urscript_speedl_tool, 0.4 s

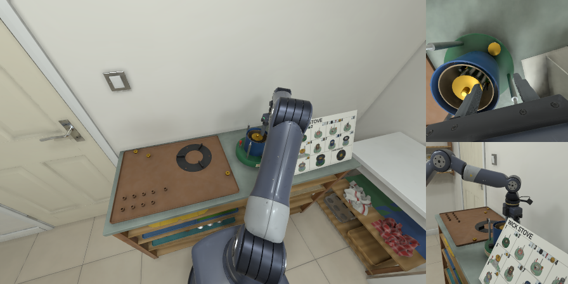R 314 578 649, -3 100 -2, 96 3 26, 63. Base. Head -16 45. Camera 747, 0 71 70, 100 0 0

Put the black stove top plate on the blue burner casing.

speedl(in_tool([0.001, -0.006, -0.042, 0.00, 0.00, 0.00]), a=5)
rq_move(110)
set_base([0.000, 0.000, 0.000])
set_head([0.00, 0.00])
